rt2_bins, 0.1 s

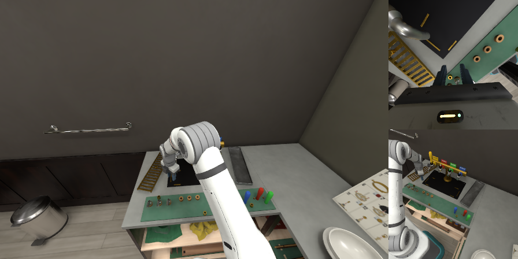R 517 370 132, 0 0 -100, -51 -86 0, 32. Base. Camera 12 162 806, 84 11 -53, 13 -99 0

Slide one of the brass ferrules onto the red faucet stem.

0 116 141 117 127 128 153 180 128 128 128
